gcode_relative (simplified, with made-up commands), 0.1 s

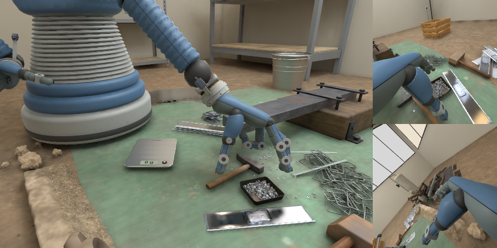R 404 52 286, 21 95 -25, 97 -22 -4, 154, tips 26 -17 196, 37 167 199, 7 168 200, -22 168 194. L 394 787 84, 37 12 -92, 25 -97 -3, 154, tips 26 18 196, 41 -167 199, 11 -168 200, -18 -64 107. Camera 987 742 450, -90 -22 -38, -23 97 -2

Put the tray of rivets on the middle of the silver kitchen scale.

T2 G91 G1 X1.3 Y0.3 Z-3.2 A-0.2 B1.0 C-0.2 S153.6
